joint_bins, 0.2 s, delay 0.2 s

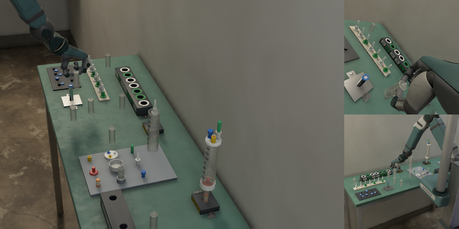R joints -23 33 122 -12 0, 520 217 148, 0 0 -100, 92 40 0, 8, tips 18 31 106, 18 62 108, 6 45 63. Torso joints 771. Base. Camera 497 -1267 980, 21 81 -56, 98 -21 6

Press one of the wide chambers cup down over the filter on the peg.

121 133 125 125 129 0 128 128 128 128 128 128 128 128 128 128 128 128 128
